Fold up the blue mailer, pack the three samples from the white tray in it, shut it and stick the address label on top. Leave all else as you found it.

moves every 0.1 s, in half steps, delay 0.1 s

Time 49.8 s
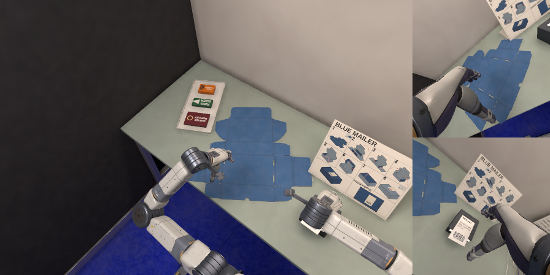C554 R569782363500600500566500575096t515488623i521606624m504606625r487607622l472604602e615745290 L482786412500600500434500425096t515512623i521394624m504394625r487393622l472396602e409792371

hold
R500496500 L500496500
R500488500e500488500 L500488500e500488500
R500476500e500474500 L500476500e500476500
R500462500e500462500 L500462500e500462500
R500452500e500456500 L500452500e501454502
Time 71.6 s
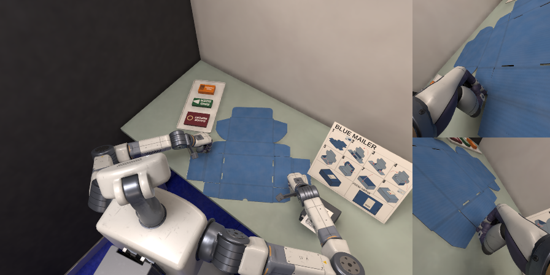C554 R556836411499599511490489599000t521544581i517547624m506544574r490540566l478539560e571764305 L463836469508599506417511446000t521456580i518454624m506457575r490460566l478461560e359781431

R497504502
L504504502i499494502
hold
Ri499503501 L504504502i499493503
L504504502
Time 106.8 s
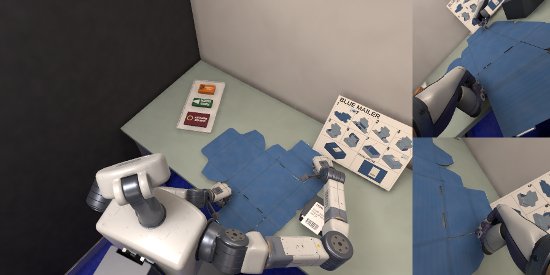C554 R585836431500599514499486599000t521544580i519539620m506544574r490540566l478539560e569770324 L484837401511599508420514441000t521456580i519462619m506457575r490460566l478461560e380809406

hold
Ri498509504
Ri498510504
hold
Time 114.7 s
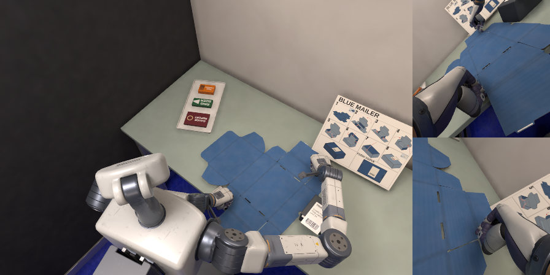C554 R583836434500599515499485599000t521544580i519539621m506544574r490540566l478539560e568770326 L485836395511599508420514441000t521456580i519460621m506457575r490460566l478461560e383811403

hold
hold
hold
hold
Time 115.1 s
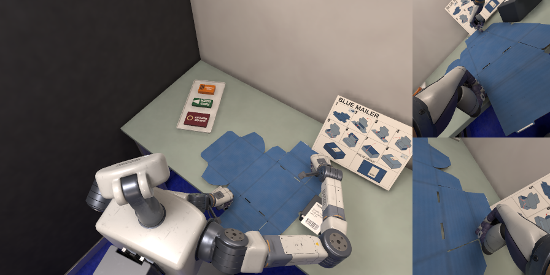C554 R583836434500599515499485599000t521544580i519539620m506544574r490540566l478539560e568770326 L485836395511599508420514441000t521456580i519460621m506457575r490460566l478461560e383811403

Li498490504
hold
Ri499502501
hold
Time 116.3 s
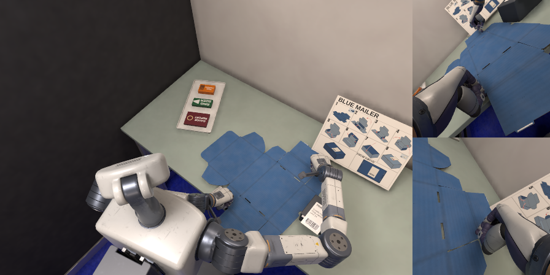C554 R583836434500599515499485599000t521544580i519539621m506544574r490540566l478539560e568770326 L485836395511599509420514441000t521456580i519460621m506457575r490460566l478461560e383811403

hold
Ri499503501 Li498492503
Li498491503
hold
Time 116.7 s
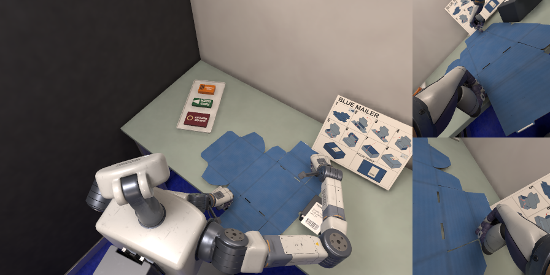C554 R583836434500599515499485599000t521544580i519540621m506544574r490540566l478539560e568770326 L485836395511599508420514441000t521456580i519460620m506457575r490460566l478461560e383811403

hold
hold
Ri499502501
Li498492504
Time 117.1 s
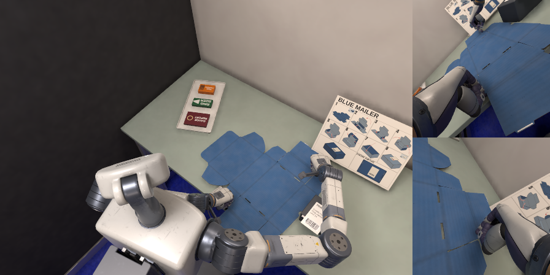C554 R583836434500599515499485599000t521544580i519540621m506544574r490540566l478539560e568770326 L485836395511599509420514441000t521456580i519460620m506457575r490460566l478461560e383811403

Li498493503
Ri499501501
hold
Li499493503
Li499494503
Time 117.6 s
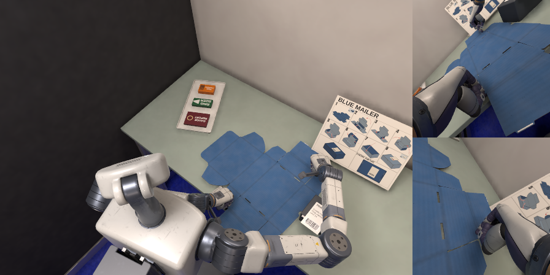C554 R583836434500599515499485599000t521544580i519540621m506544574r490540566l478539560e568770326 L485836395511599509420514441000t521456580i519460620m506457575r490460566l478461560e383811403

hold
Ri499502501 Li499495503
Ri499503501
hold
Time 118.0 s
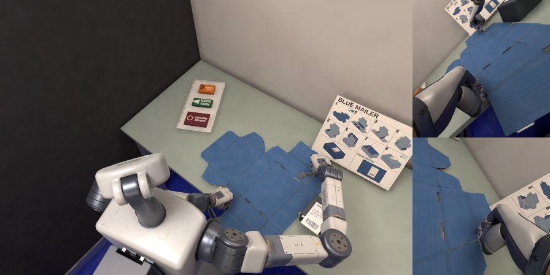C554 R583836434500599515499485599000t521544580i519540621m506544574r490540566l478539560e568770326 L486836396512599509420514441000t521456580i519461620m506457575r490460566l478461560e383811403

Ri499503501
Ri499504501
hold
Li498493503
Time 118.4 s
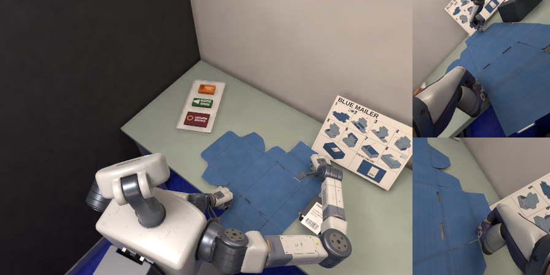C554 R583836434500599515499485599000t521544580i519541621m506544574r490540566l478539560e568770326 L486836396511599508420514441000t521456580i519461620m506457575r490460566l478461560e383811403

Ri499504502
R502506496 Li498492503
R502496496 L504508499
R508490495i499501501 L503508501i498491503
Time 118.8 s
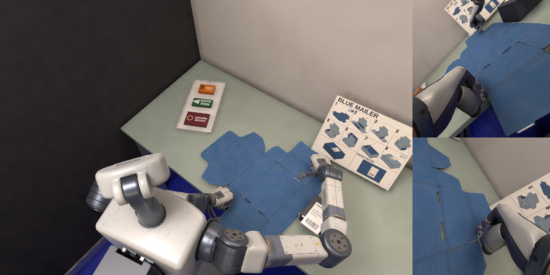C554 R583835433500599515499485599000t521544580i518542622m506544574r490540566l478539560e568770326 L486836395512599508420514441000t521456580i519461620m506457575r490460566l478461560e383811403

R518488488 Li498491504
R527492483i499502501 L501508502
R535498480 Li498492504
R531506485i499503501
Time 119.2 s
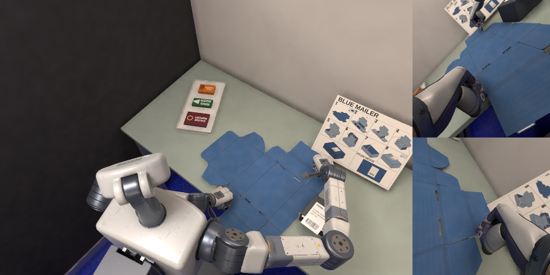C554 R586833431500599514499486599000t521544580i518545623m506544574r490540566l478539560e569769324 L485836396512599508420514441000t521456580i519461620m506457575r490460566l478461560e383811403

R521512491
R509514499
R503514501
R501514502
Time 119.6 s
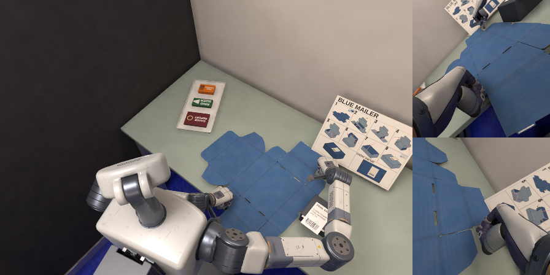C554 R590835429500599514499486599000t521544580i517547624m506544574r490540566l478539560e569770324 L485836396512599508420514441000t521456580i519461620m506457575r490460566l478461560e383811403

R498512501
R496508501
R489508502
R485510503
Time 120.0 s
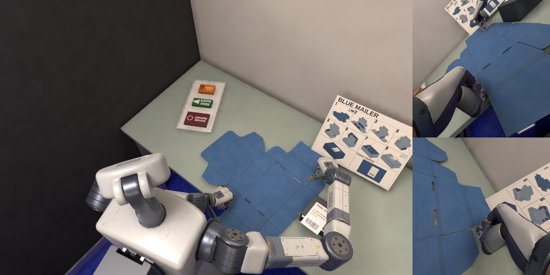C554 R590836429500599515499485599000t521544580i517547624m506544574r490540566l478539560e568770324 L485836396512599508420514441000t521456580i519461620m506457575r490460566l478461560e383811403

R483510504
R487512502
R491512504 L506510501
R489512505 L507510500
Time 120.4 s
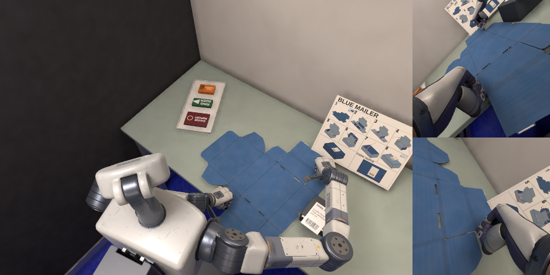C554 R587836430501599515499485599000t521544580i517546624m506544574r490540566l478539560e568770323 L485836396512599508420514441000t521456580i519461620m506457575r490460566l478461560e383811404

R488512508i500502501 L509510499
R487514509 L511510498
R485514510 L511508498
R485514510 L509508496i498488505
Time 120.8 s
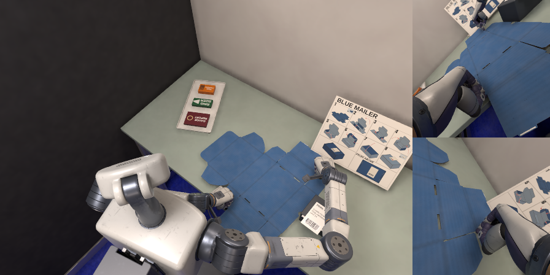C554 R587836430501599515499485599000t521544580i518543623m506544574r490540566l478539560e568770324 L486837396511599508420514441000t521456580i519464619m506457575r490460566l478461560e383811403

R485514510i499506502
R485512510i499507502
R485512510 Li497486507
R486512511
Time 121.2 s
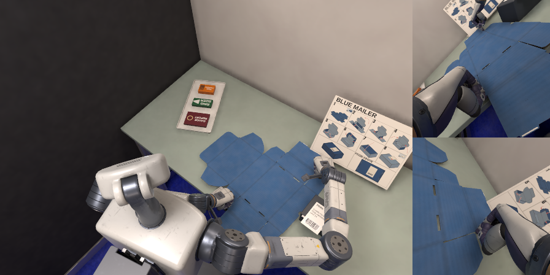C554 R587836431501599514499486599000t521544580i518543623m506544574r490540566l478539560e568771325 L486837395511599508420514441000t521456580i520465618m506457575r490460566l478461560e384811403

R486512511 Li497485507
R486512511i499508503 L506508501i497486506
R491514508i499508502 Li497486506
R493514504i499509502 Li497484506
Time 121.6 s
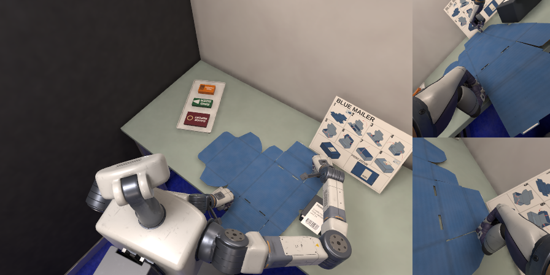C554 R585836433501599515499485599000t521544580i518546624m506544574r490540566l478539560e568771326 L486837395511599508420514441000t521456580i520464619m506457575r490460566l478461560e384811403

L506508501i497484507
R493514504i498509502
R493514504i498509502
R493516504 L507510503i497485506
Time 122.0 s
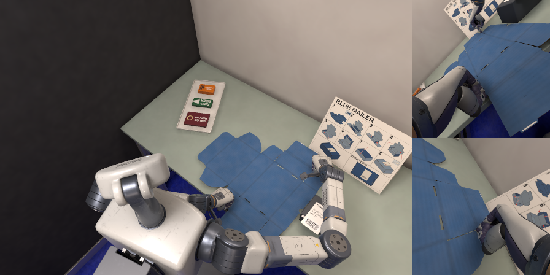C554 R585836433501599515499485599000t521544580i517548625m506544574r490540566l478539560e568771326 L486837394511599508420514441000t521456580i519463619m506457575r490460566l478461560e384811403

R493516504 L507510500
hold
R493516504i499508502 Li497485506
hold
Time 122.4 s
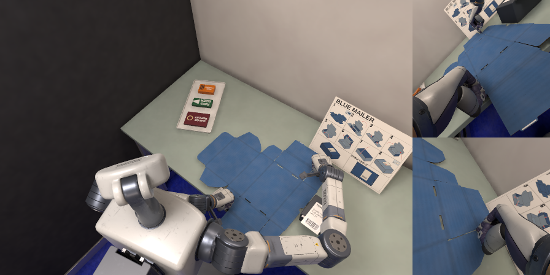C554 R585836434501599515499485599000t521544580i517549625m506544574r490540566l478539560e568771326 L486837394511599508420514441000t521456580i519462619m506457575r490460566l478461560e384812402

hold
R493516500i499507502 L504508502
R492514498 L500508500i497486506
R490514495i499506502e502496496 L496508498i497487506
R488514493i499504501e504494495 L494508499
R487514494i499505501 L492508498i498490504
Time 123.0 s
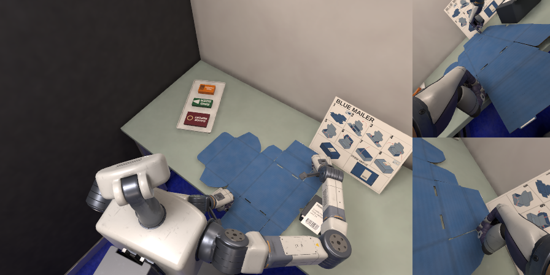C554 R584836433501599515499485599000t521544580i516553626m506544574r490540566l478539560e569770325 L485836393512599508420514441000t521456580i518459621m506457575r490460566l478461560e383812402

R486514493i500499500 L490510499
R487514494i500497499 L493510500
Ri501494499 L496510501
L497510502i498493502
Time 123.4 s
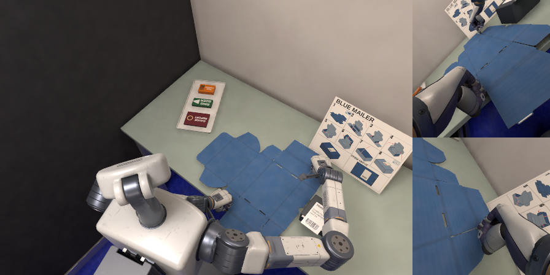C554 R584836432501599516500484599000t521544580i516557627m506544574r490540566l478539560e569769324 L484836393512599508420515441000t521456580i518455623m506457575r490460566l478461560e382812402

Ri501492498 Li499494502
hold
Ri501492498
Ri502491497 Li500499501
Ri502489497 Li499497502
